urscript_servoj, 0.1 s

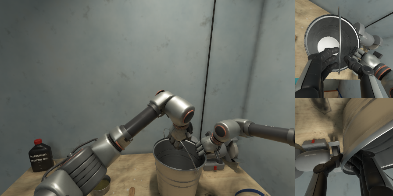R joints 108 41 -123 70 -71 46 107, 753 -290 234, 47 17 -87, -14 98 12, 0, tips 0 -9 144, 23 10 146, 0 8 146, -23 7 146. L joints 85 -8 -52 64 -138 92 -11, 672 -154 369, 56 -22 -80, 25 -87 42, 17, tips 0 8 145, 23 -20 147, 0 -27 147, -23 -21 147. Torso joints 792. Base. Camera 144 1 694, 97 1 -23, 1 -100 0
servoj([1.8884, 0.7187, -2.1419, 1.2226, -1.2437, 0.8061, 1.8714]) # right
rq_move(255) # right
set_thumb([0.000, -0.009, 0.144]) # right
set_index([0.023, 0.010, 0.146]) # right
set_middle([0.000, 0.008, 0.146]) # right
set_ring([-0.023, 0.007, 0.146]) # right
servoj([1.4848, -0.1464, -0.9107, 1.1140, -2.4051, 1.6054, -0.1886]) # left
rq_move(220) # left
set_thumb([0.000, 0.008, 0.145]) # left
set_index([0.023, -0.020, 0.147]) # left
set_middle([0.000, -0.027, 0.147]) # left
set_ring([-0.023, -0.021, 0.147]) # left
set_torso([0.792])
set_base([0.000, 0.000, 0.0000])

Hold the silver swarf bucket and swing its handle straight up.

servoj([1.8911, 0.7188, -2.1450, 1.2236, -1.2423, 0.8044, 1.8715]) # right
set_thumb([0.000, 0.005, 0.137]) # right
set_index([0.023, 0.003, 0.144]) # right
set_middle([0.000, -0.002, 0.142]) # right
set_ring([-0.023, -0.001, 0.142]) # right
servoj([1.5987, -0.2627, -0.9594, 0.8544, -2.3647, 1.5920, -0.3120]) # left
rq_move(228) # left
set_thumb([0.000, 0.005, 0.143]) # left
set_index([0.023, -0.016, 0.146]) # left
set_middle([0.000, -0.024, 0.146]) # left
set_ring([-0.023, -0.018, 0.146]) # left
